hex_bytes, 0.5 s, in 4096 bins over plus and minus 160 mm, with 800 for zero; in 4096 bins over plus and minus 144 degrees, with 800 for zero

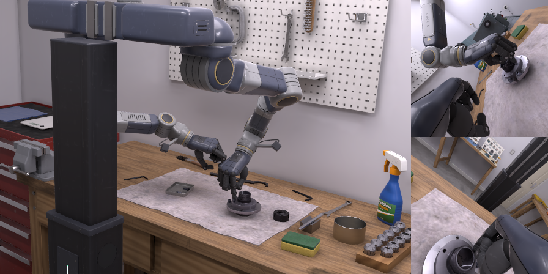R 116 612 1591, -4 100 -6, -64 -8 -77, 0, tips 21 44 81, 18 45 124, 6 44 75, -10 40 66, -22 39 60. L 67 575 1744, 50 86 13, -81 40 43, 9, tips 18 -30 106, 18 -64 108, 6 -44 74, -10 -40 66, -21 -39 60. Base. Camera 677, 1 26 97, 100 -4 0

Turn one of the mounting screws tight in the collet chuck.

81A7DE8027FE7BDB78FFF8008008007FE82E80E8008008008008008008008008007FF7FA806800800800E95800800800800800800800800800800800800800800800800800800
